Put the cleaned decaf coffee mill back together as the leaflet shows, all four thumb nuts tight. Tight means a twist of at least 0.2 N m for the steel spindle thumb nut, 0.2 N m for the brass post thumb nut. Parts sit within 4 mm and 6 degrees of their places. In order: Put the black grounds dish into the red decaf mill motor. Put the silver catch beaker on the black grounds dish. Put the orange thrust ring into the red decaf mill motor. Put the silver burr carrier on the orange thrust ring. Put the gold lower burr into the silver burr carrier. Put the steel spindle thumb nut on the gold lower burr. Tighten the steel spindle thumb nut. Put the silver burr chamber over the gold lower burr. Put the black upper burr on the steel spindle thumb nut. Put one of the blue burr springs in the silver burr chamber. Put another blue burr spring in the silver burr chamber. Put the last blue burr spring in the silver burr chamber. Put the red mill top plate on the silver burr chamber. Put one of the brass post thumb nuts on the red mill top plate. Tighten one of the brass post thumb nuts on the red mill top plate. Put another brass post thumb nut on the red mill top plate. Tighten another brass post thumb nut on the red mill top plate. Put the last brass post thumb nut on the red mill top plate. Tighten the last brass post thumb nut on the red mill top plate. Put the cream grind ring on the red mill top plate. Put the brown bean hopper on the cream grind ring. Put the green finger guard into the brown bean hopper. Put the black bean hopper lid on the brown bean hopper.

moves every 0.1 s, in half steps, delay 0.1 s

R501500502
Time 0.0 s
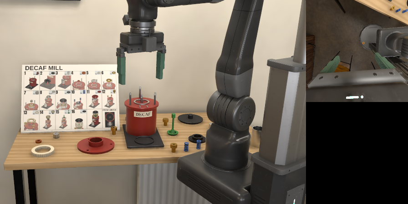C519 R495570498500600500582500557110e574494543

B498502495
B494505483
B489511468
B483516453
B479521441
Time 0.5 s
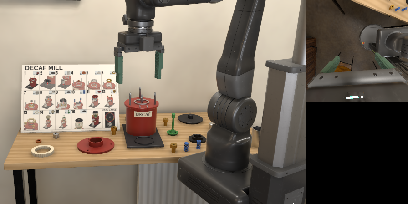C519 R493570499500600500586500552110e575494540

B477523434
B476524430
B476524431
B478522437
B482519446
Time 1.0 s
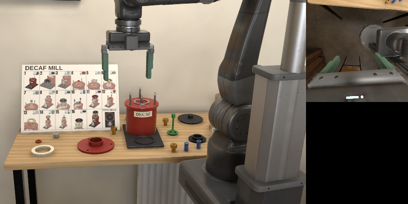C519 R485570502500600500596500529110e574494523

B486514458
B491509474
B496503490
hold
hold
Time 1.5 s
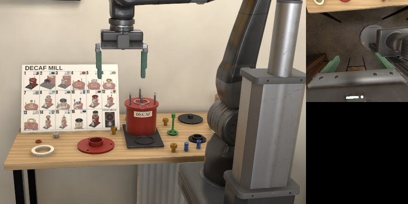C519 R481570505500600500598500518110e572494514

hold
R501500504
R504496526
R509492553
R510488582
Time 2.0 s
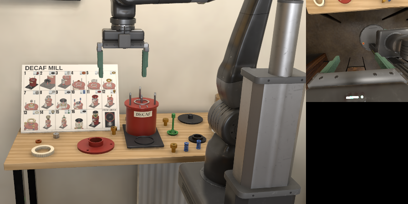C519 R482570509500600500598500518110e573494514

R511486601
R512486609500502500500
R513484611
R513484611500500500500
R513486611
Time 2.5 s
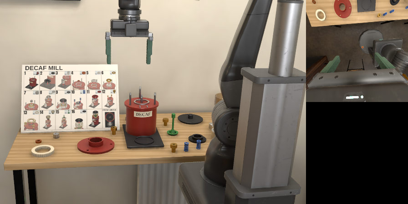C519 R485566536500600499598500518110e573495511

R512486612
R512486612502502499500
R513484614
R515484613
R513486611500500500500
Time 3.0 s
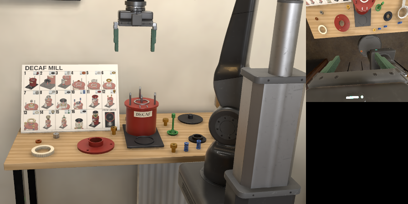C519 R488562566500600498599500517110e563494512

R512486609
R512486612
R513484611500502497500
R513484611
R512486609
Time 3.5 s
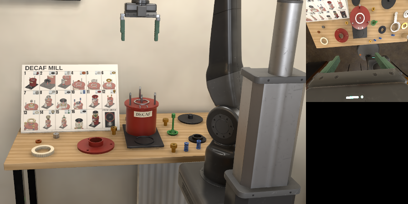C519 R491557596501600497599500516110e550496523

R512486609
R514486608500500500500
R513486604
R512486595
R509490567
